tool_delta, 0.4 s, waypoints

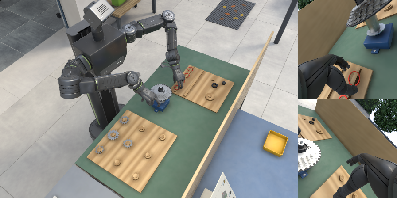R -37 1047 815, 1 100 -1, 94 -1 -35, 81, tips 13 -9 104, 20 87 105, 5 87 105, -8 34 55, -18 33 50. L 138 1212 1087, 1 100 -2, -45 2 89, 49, tips 12 -8 104, 20 -70 105, 5 -70 105, -8 -34 55, -18 -33 50. Base. Camera 1259, -3 78 63, 100 4 0

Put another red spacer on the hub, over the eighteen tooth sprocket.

R454498502500500491500t500502500i500500500m500499500r500500500l500500500 L499499500500500500501t500501500i500500500m500501500r500500499l500500500 B500500500
